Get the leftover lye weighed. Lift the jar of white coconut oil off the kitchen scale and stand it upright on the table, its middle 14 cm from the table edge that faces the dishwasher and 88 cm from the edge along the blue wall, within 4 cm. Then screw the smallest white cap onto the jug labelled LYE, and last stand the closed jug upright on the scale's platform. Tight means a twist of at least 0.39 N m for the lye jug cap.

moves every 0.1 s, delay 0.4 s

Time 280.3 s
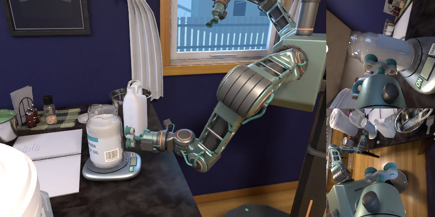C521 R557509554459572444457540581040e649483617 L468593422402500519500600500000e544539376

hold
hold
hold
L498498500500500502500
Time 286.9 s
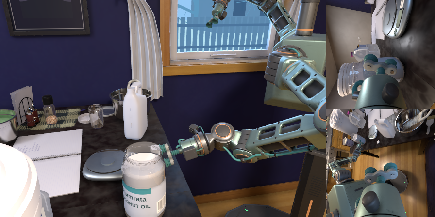C521 R557509554459572444457540581040e649483617 L499599405406533489535593488040e591547358

L493506528495509480500
L493508530494510478500
L492510533494511477500
L492510536493511475500
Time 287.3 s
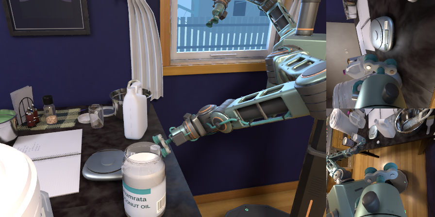C521 R557509554459572444457540581040e649483617 L496600419417555499554581476040e577532360

L492510537493511475500
L492510537494512475500
L493510537494512476500
Re499500500 L494510536494511477500e456500548
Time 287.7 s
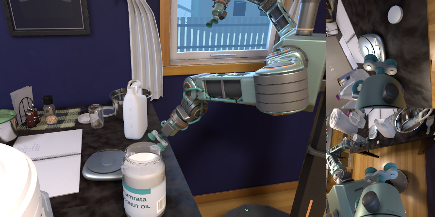C521 R557509554459572444457540581040e649483617 L493603432437578505570559460040e557535368

Re498500500 L494508532495510480500e463486546
L493505526495509484500e472483541
L496505520496507487500e479488535
L498504514498505491500e487492526
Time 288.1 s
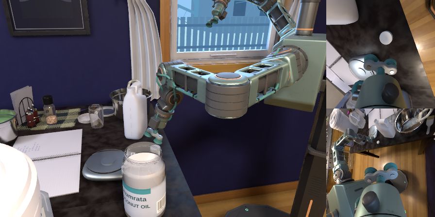C521 R557509554459572444457540581040e649483617 L489607448470595506578528443040e535544385

L499502507499502495500e493495514
hold
hold
L500500500
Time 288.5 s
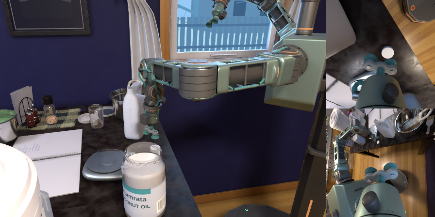C521 R557509554459572444457540581040e648483617 L486611459495600501573504432040e521538402

L500500501500501500460
L501505500
L501512499500500500500e500498499
L501518498e500496499
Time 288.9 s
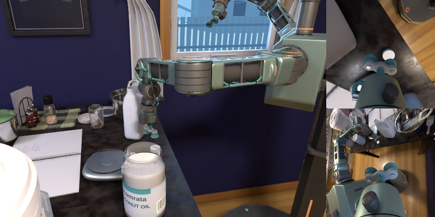C521 R557509554459572444457540581040e648483617 L486611461500600500572500431040e519537406

L502521498e499498500
L502520498e499500500
L501516499e499500502
L501511499e500501500
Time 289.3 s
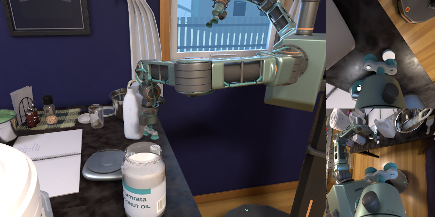C521 R557509554459572443457540581040e648483617 L486614461500600500572500430000e519537406

Re501499499 L500506500e500499501
L500503500e500500500
Le500499499
hold
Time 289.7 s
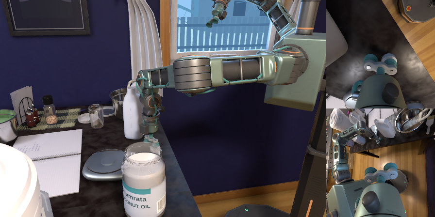C521 R557509554459572444457540581040e648483617 L487622460500600500572500430000e519537407

hold
L499492500
L499482500502498503500e504486493
L499470500502492503500e505478493
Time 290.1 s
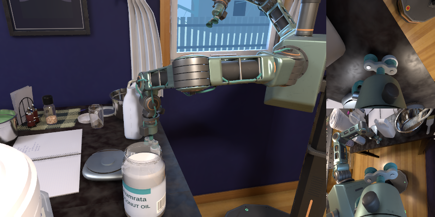C521 R557509554459572443457540581040e649483617 L487623460502600498572498430000e518537409

L500462500502485502500e507473491
L501457500501478502500e508473491
L501456500501474502500e508472494
L500457500501472502500e509470496
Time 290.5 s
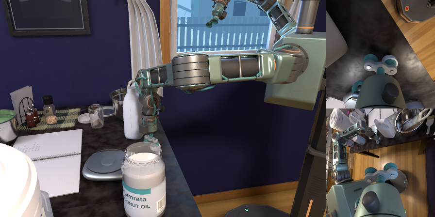C521 R557509554459572443457540581040e648482617 L487620460502600498572497431000e518534409

L499456501500471503500e510466498
L499456501500472503500e511465500
L500456500500472502500e513464501
L500455500499471502500e515462503
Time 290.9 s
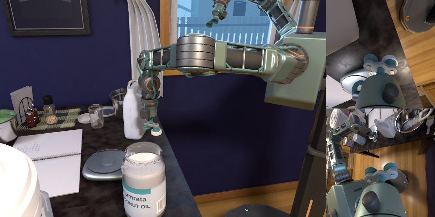C521 R557509554459572443457540581040e648482617 L487602460502600499589498454000e520522407

L500456500499471503500e516462506
L499457501499472503500e517463508
L498458502499472502500e517465511
L493462505498471502500e514467519
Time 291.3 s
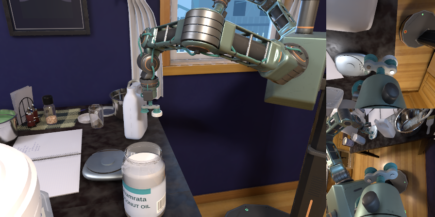C521 R557509554459572443457540581040e648482617 L487584460503600501600497494000e525507408

L485467511497471502500e510470528
L473478519497472502500e501476543
L463489526497474502500e492489551
L460498528497478503500
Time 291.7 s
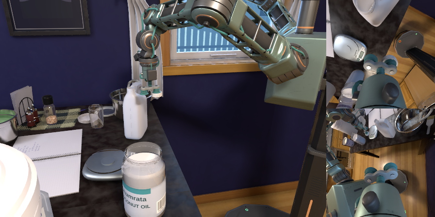C521 R557509554459572443457540581040e648482617 L487565460503600502594497535000e532491411

L464504526498483503500
L472505520498488502500
L481503513498492502500
L490501506497495502500
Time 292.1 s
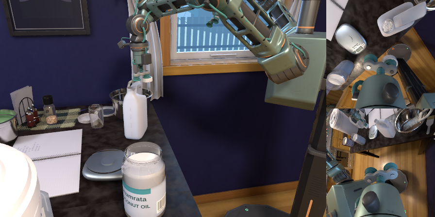C521 R558509554459572444457540581040e648482617 L476554467503600502572497569000e532483428

L497501502
hold
L500501500496500502500
L500500500
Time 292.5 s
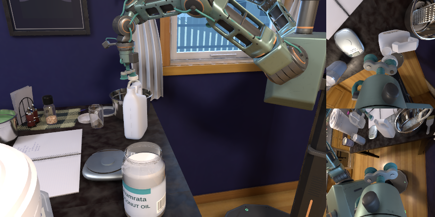C521 R557509554459572444457540581040e649482617 L464556476502600503558497582000e526487443

L500500500496499502500
hold
hold
L499504499
